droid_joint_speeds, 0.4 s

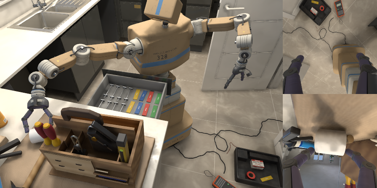R joints 18 106 -29 36 -26 44 -4, 342 -885 1002, 80 -32 -50, 32 94 -8, 76, tips 0 -47 146, 0 46 147. L joints 118 30 -111 86 -83 20 -126, 453 279 826, 0 0 -100, 0 -100 0, 126, tips 0 75 146, 0 -74 147. Torso joints 338. Camera 1066 -712 1738, -64 32 -70, 48 88 -4

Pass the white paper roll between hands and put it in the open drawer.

[-0.03, -0.02, 0.02, -0.01, 0.03, -0.02, 0.01, 0.48, 0.000, 0.009, 0.000, 0.000, -0.014, 0.000, 0.00, 0.00, 0.00, 0.00, 0.00, 0.00, 0.00, 0.00, 0.000, 0.000, 0.000, 0.000, 0.000, 0.000, 0.000]
